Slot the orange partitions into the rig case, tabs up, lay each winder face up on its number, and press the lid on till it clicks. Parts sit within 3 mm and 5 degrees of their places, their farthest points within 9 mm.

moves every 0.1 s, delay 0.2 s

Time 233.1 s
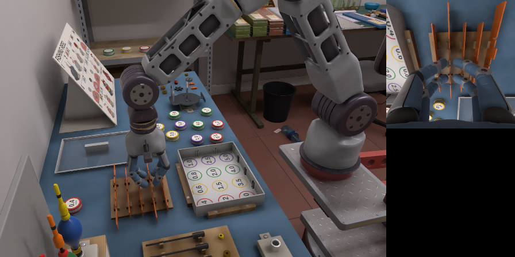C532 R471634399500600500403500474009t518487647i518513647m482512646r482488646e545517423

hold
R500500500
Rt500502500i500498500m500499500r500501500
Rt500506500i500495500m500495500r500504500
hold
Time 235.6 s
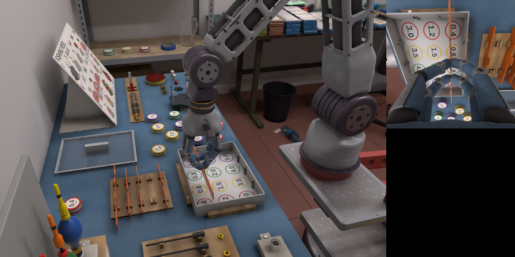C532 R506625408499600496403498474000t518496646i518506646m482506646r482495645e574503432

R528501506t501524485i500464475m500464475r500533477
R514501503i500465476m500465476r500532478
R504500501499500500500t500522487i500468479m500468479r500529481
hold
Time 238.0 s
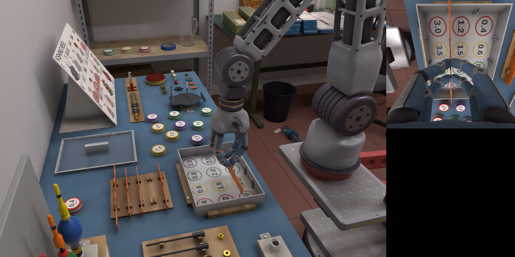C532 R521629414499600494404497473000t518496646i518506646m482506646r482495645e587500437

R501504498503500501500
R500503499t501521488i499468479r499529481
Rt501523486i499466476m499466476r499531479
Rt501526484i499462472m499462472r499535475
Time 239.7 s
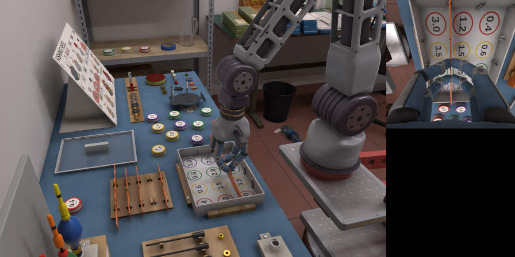C532 R521633414497600499404497473000t518496645i518506646m482506645r482495645e583500435

R500512500
R500508500
Rt500530479m500459467
hold
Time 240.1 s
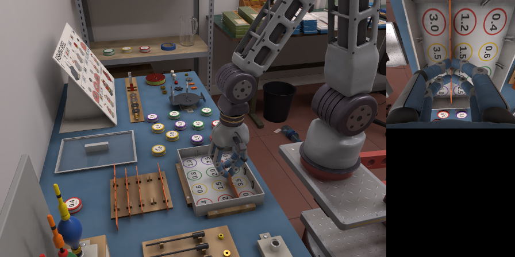C532 R521637414497600499404497473000t518496645i518506645m482506645r482495645e579501434

hold
R500505500t500516491i500476486m500476486r500523487
R500503500t501500500i500499500m500499500r500501500
R500503500t501499500i500500501m500501500r500499500
Ri500500499
Rt500500499i500500499
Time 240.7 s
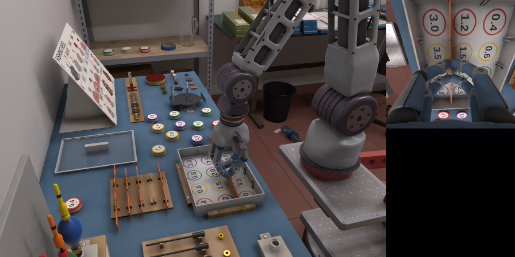C532 R521637414497600498404497473000t518495645i518507646m482507646r482494645e580501434

Rt500499500i500500499m500500499r500500499
Rt500497500i500502500m500502500r500497500
Rt500497500i500503500m500503500
Rt500497500r500497500
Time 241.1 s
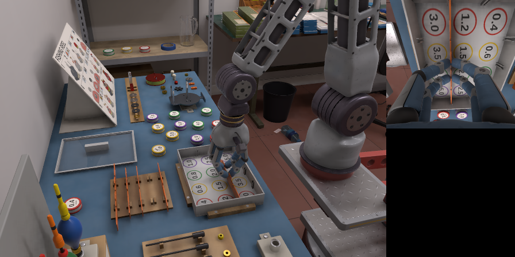C532 R521638414497600499404497473000t518493645i518509646m482508646r482493645e579501434

R500498500i500501500m500501500r500499500
R500489500500500499500t500498501i500501501m500501501r500499501
R497480499501500498500r500499501
R483480495501500498500t500498501i500501501m500501501r500498501
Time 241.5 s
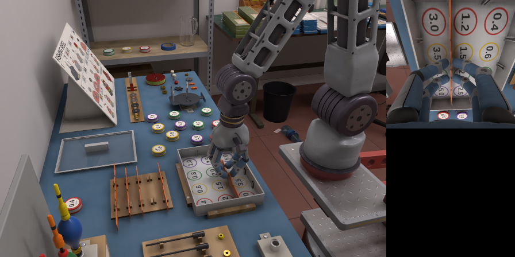C532 R521638414497600499404497473005t518490645i518511646m482511646r482490645e579501434

R467485490501500498500i500501500m500501500
R456492487
R450498485
R447501484
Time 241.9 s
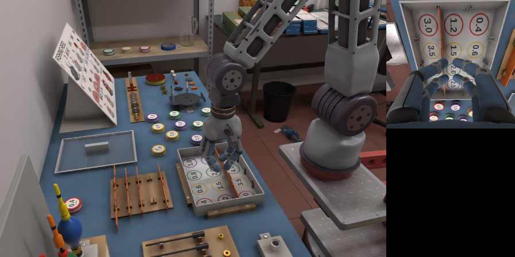C532 R514630412500600500404500473008t518488646i518512647m482512647r482488646e579501433

R447501484
R447501484
R447501484
R447501484
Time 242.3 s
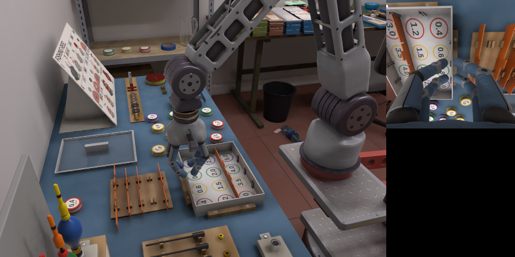C532 R492630404501600501404501473009t518488646i518513646m482512646r482488646e562508428

R447501484
R447501485500501500500
R450501485
R459501488
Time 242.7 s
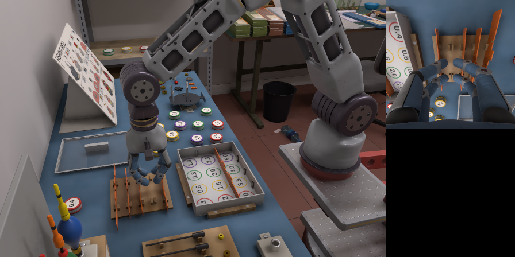C532 R469630397501600501404501473009t518488647i518513646m482512646r482488646e545517422

R470500491
R484500495
hold
R500500500
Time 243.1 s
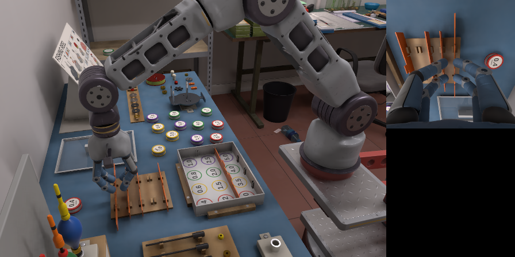C532 R451630391501600501403501474009t518488647i518513646m482512646r482488646e532528418

hold
hold
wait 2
R500505505499500501500
R499510509
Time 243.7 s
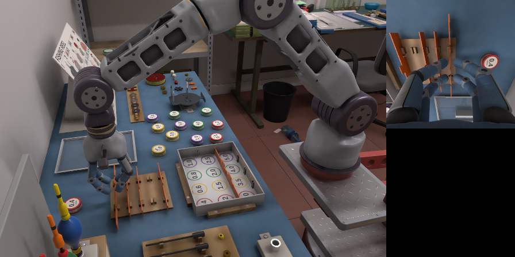C532 R450630391501600501403501474009t518488647i518513646m482512646r482488646e532529418

R499512507
R499513502
R500508500
hold
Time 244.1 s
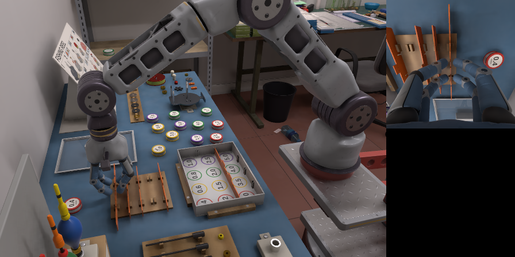C532 R450634393500600500403500474009t518488647i518513646m482512646r482488646e531529419

hold
Rt500502500i500499500m500499500r500501500
Rt500505500i500495500m500495500r500504500
hold
Rt500505500i500495500m500495500r500504500
Rt500504500i500495500m500495500r500504500
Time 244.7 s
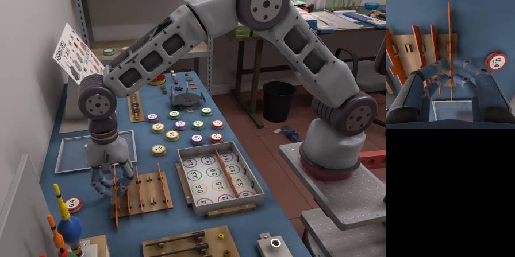C532 R450636393500600500403500474006t518490647i518512647m482511647r482489646e530530418

Rt500500499i500499500r500504500
Rt500506497i500491496m500492496r500507497
Rt500519490i500474485m500474485r500524486
Rt500530481i500461471m500461470r500538471
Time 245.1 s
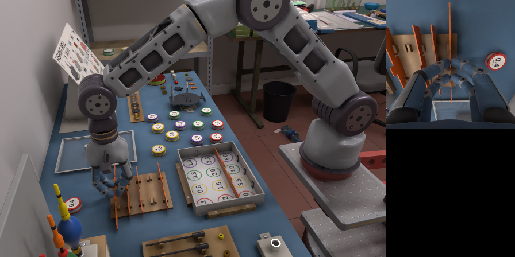C532 R450636393500600500403500474000t518492647i518508647m482507647r482492647e530530418

R500499500t500532477i500458465m500458465r500542466
R500490500t500531478i500458466m500458466r500540468
R501479501
R508472502t500530479
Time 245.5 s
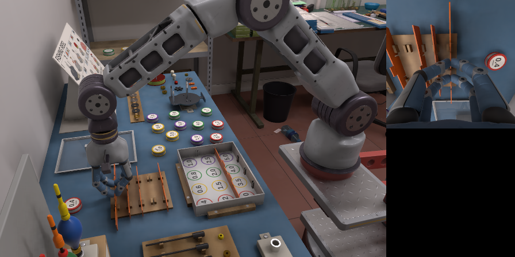C532 R450635393500600500403500474000t518495646i518506646m482506646r482495645e530530418

R517472504
R534482509499500500500
R548495513
R555501515499500500500
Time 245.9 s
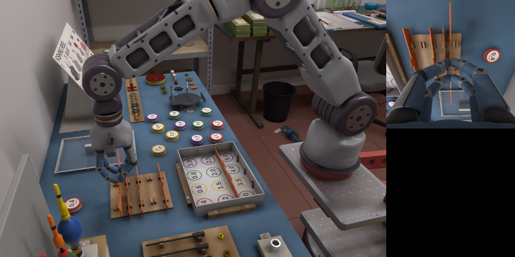C532 R455624395499600500403499474000t518495645i518506646m482506646r482495645e536524420

R556502514
R556502514499500500500
R555502514498500499500
R555501515
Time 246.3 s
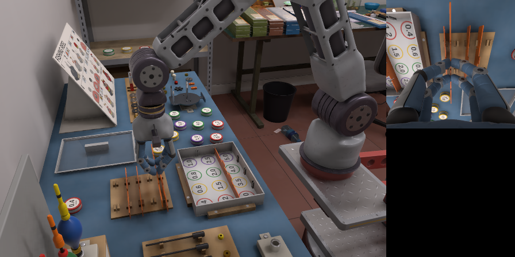C532 R478624401499600498403498474000t518495645i518506646m482506646r482495645e553512426

R553502514499500499500
R544501511
R532501508
R517501504
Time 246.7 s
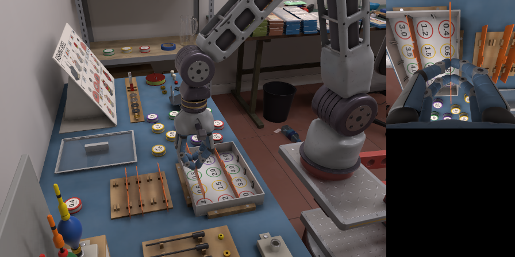C532 R502625408499600496403498474000t518495645i518506646m482506646r482495645e571504432

hold
hold
hold
hold
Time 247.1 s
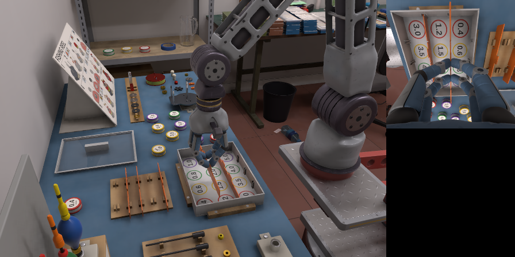C532 R508626410500600496403498474000t518495645i518506646m482506646r482495645e577502434

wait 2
R500503501498499500500
R500507501497499501500
R500507502
R500505502500499500500
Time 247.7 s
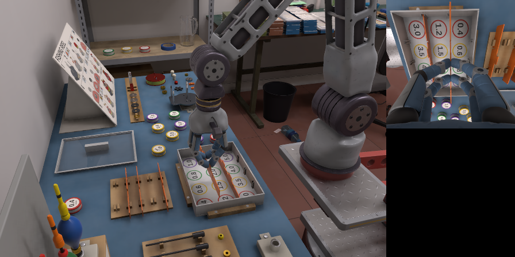C532 R508626410500600495404498474000t518495645i518506646m482506646r482495645e577502434

R500504501502499500500
R500504500503500501500
R500504499503500501500
R500504498503500501500
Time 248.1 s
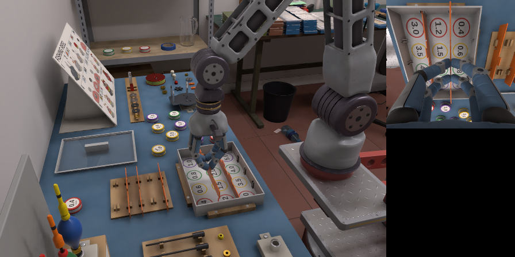C532 R508628410499600494404498473000t519495645i518506646m482506646r482495645e575502434

R500503499
hold
R500501500
hold
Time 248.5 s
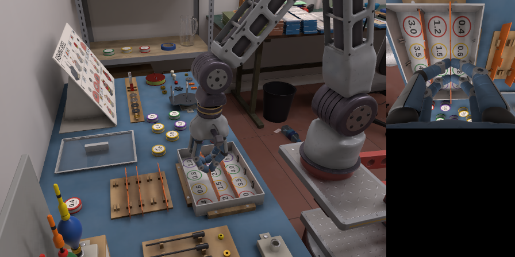C532 R508630410498600498404497473000t519495645i518506646m482506646r482495645e575502433

hold
R500503500
R501506500501500499500
R501509500
R500511500
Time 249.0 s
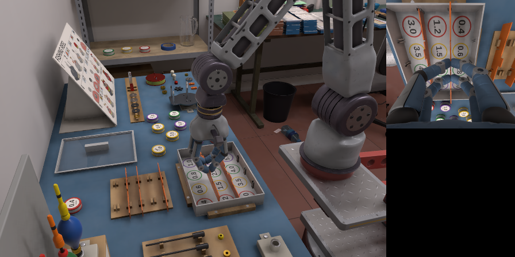C532 R508630410498600498404497473000t519495645i518506646m482506646r482495645e575503432

R500513500
R500515500
R500514501
R500512501
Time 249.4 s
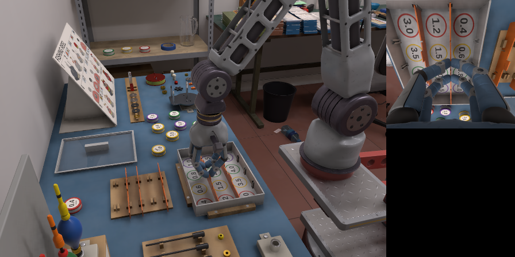C532 R508635410498600499404498473000t519495645i518506646m482505645r482495645e571504431

R501508500
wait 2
R501505500t500516491i500476486m500476486r500523487
R501502500t501500500i500499500m500499500r500501500
Rt500499500i500500501m500500501r500500501
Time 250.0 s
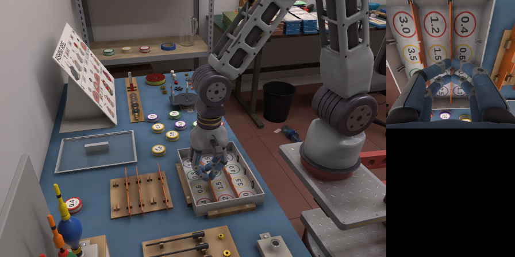C532 R508637410498600498404498473000t519495645i518506646m482506645r482495645e569504431

Ri500500499m500500499r500500499
Rt500500499i500500499m500500499r500500499
R500502500t500499499i500500499m500500499r500500499
Rt500497500i500502500m500502500r500497500
Rt500497500i500502500m500502500
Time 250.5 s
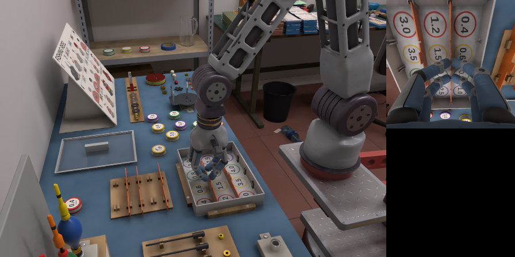C532 R508637410498600499404498473000t519493646i518509646m482508646r482493645e569504431

Ri500502500m500502500
R500498500m500502500
R500488500t500498501i500502501r500499501
R497479499501500499500m500502500r500498501
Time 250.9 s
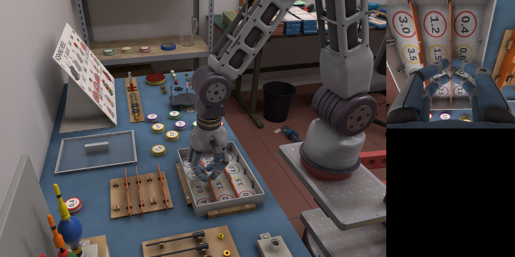C532 R508637410499600499404498473004t519490645i518510646m482510646r482490645e569504431

R479482495501501498500
R459490489501501498500i500501500m500501501
R448497486m500501501
R446499486
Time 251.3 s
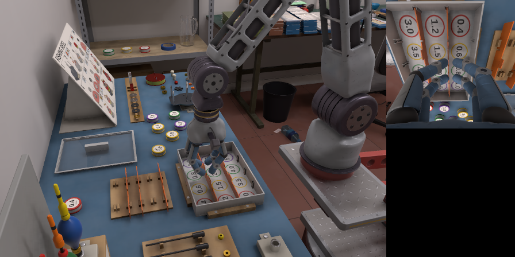C532 R504631409500600500404500473007t519488646i518512647m482512646r482488646e570504431

R454501489500501501500t500499500
R466501491
R482501495
hold
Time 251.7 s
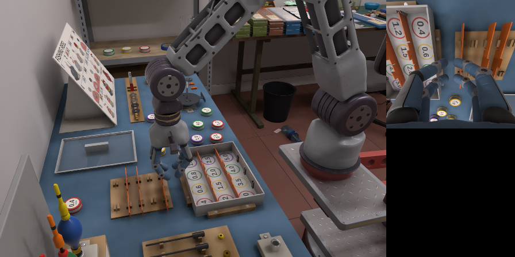C532 R483630403501600500403501474008t519488646i518513647m482513647r482488646e555511426

hold
R500500500500500500500
R500500500
hold
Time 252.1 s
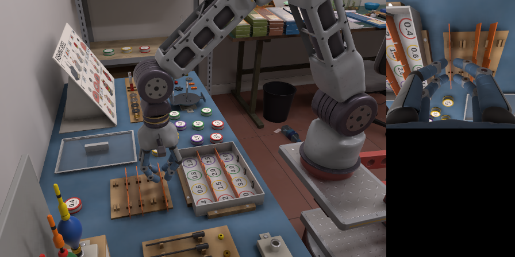C532 R478630401500600500403500474009t519487646i518513647m482513647r482488646e551513425

hold
hold
R501508499
R502516498
R501519498
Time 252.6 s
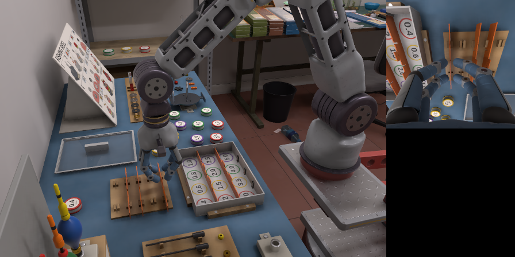C532 R478630401501600500403501474009t519487646i518513647m482513647r482488646e551513425

R500515499
R500509500
hold
hold
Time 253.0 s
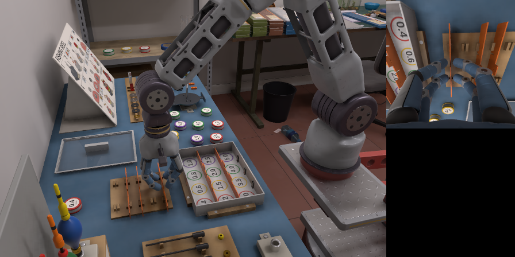C532 R479637401501600500403501474009t519487646i518513647m482513647r482488646e548515423

R500500500t500501501i500498500m500498500r500500501
Rt500504501i500495500m500495500r500504501
Rt500505500m500494500
Rt500506500i500495500m500494500r500506500
Rt500505500i500495500m500495500r500506500
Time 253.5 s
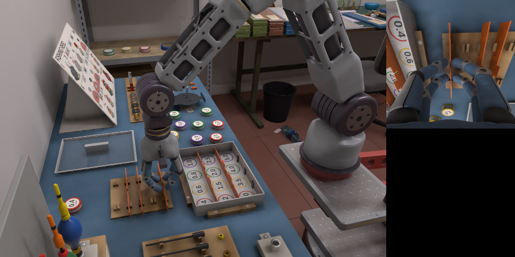C532 R479638401501600500403501474005t519489647i518510647m482510647r482489647e548515423

Rt500512494i500483491m500482491r500518491
Rt500523485i500467478m500466477r500533477
Rt500531477i500457464m500457463r500543464
Ri500459466
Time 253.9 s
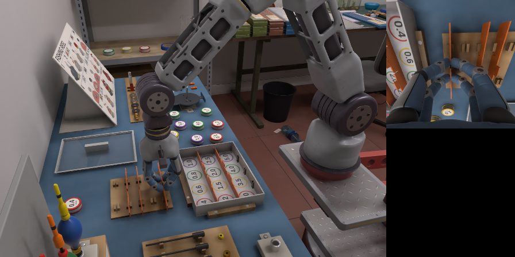C532 R479638401501600500403501474000t519494647i518507647m482506647r482494647e548515423

R500499500m500459465r500541466
R500491500i500459467m500459466r500541467
R501481501500499501500
R504472503500495501500
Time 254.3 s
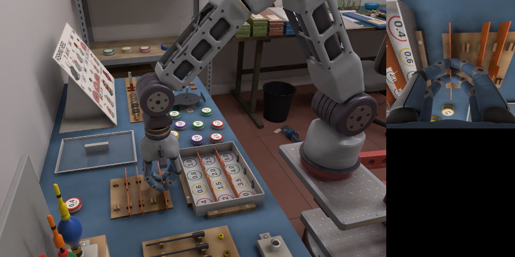C532 R479637401501600500403501474000t519495645i518506646m482505646r482495646e548515423

R509471506499488500500
R518481513499475499500
R527494520499463499500
R531501523499457499500
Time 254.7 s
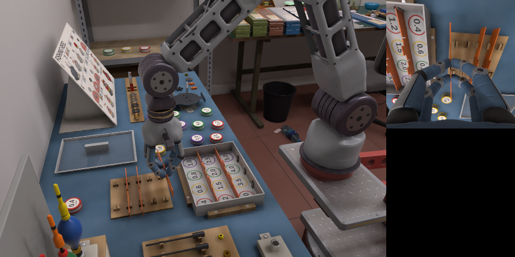C532 R481626403500600499408499461000t519495645i518506646m482505646r482494646e555511426

R531502523499456498500
R531502523499456498500
R531502523499456498500
R531502522500457498500
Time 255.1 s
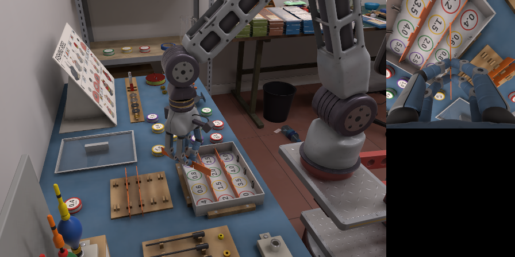C532 R494626413502600499449500414000t519495645i518506646m482505646r482494646e564506431

R530502521500458499500
R525501518500465499500
R518501513501475499500
R509501506501487499500
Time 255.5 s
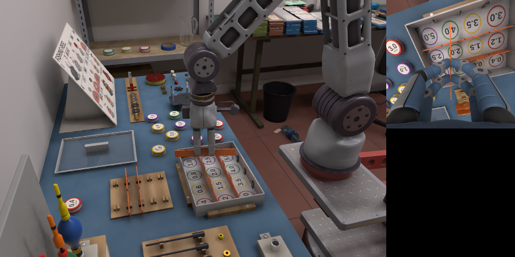C532 R508627423504600500509500400000t519495645i518506646m482505646r482494646e574503436

hold
hold
hold
hold
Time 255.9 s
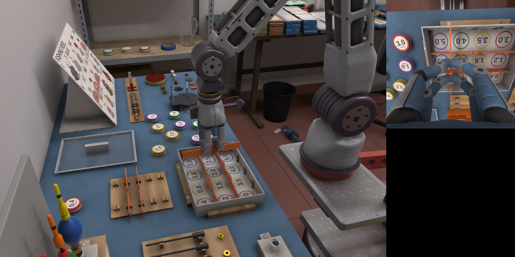C532 R511627425505600502525500403000t519495645i518506646m482505646r482494646e577502437

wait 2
R500504500500499499500t499529480
R499508500500498498500
R497508499500498499500
R497505499
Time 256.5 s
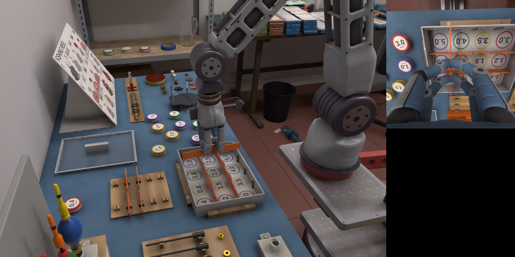C532 R511629425506600502526500404000t519495645i518506646m482505646r482494646e576502437

R499504500499500502500
R501504500499500504500
R501504500499500505500
R502504500499500504500
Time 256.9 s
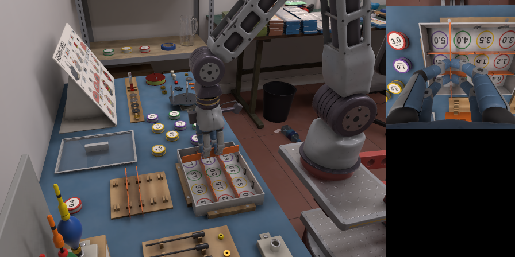C532 R510631425505600501527500404000t518495645i518506646m482505646r482495646e574503436

hold
R501502500500500501500
R500501500
hold
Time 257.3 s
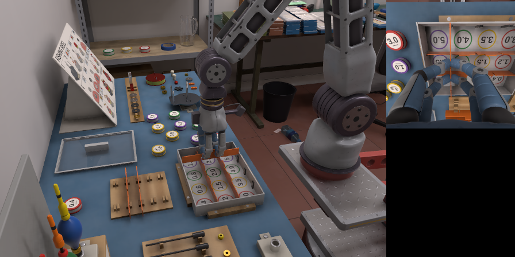C532 R511632425500600500528500404000t518495645i518506646m482505646r482494646e576502437

hold
R500503500
R500505500499501501500
R500508500
R500511500
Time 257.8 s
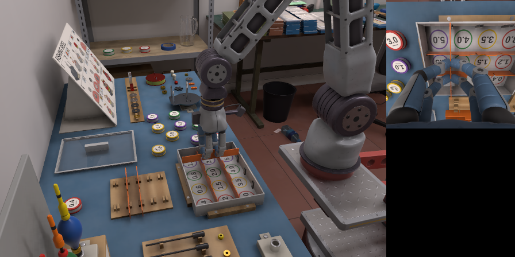C532 R511632425500600500528500404000t518495645i518506646m482505646r482494646e576502437

R500514500
R500515500
R500514500
R500512500
